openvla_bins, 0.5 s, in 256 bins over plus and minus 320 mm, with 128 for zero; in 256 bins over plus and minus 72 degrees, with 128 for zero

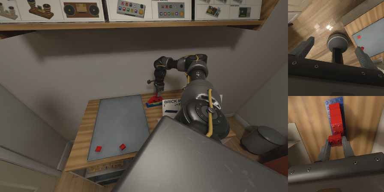R 123 -17 865, 0 76 65, -29 -63 72, 30. L -544 105 194, 0 75 66, 58 -54 61, 110. Base. Head -54 41. Camera 690, 0 -75 -66

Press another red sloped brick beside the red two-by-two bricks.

131 128 133 128 130 131 0 128 128 128 128 128 128 255 128 128 128 128 128
